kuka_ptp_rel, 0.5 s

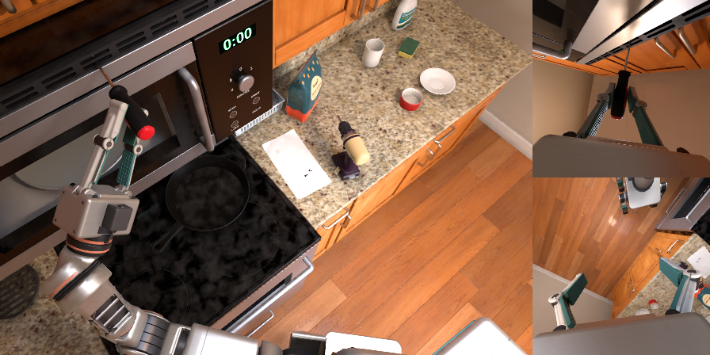R joints 165 17 -142 56 -101 164 127, 453 -289 530, 0 0 -100, 0 100 0, 144. L joints 147 80 -62 84 116 -60 -59, 365 599 825, 83 -22 50, -41 37 84, 28. Torso joints 277. Camera 58 347 1276, 46 7 -89, 13 -99 -1

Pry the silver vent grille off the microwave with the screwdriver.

R: PTP_REL {A1 0.14, A2 0.88, A3 0.87, A4 0.99, A5 -0.02, A6 -0.67, A7 1.27}
L: PTP_REL {A1 1.54, A2 -2.08, A3 3.11, A4 -0.18, A5 1.39, A6 -9.27, A7 3.46}
L: GRIP(0.0)
SET_torso({t1 1.3})
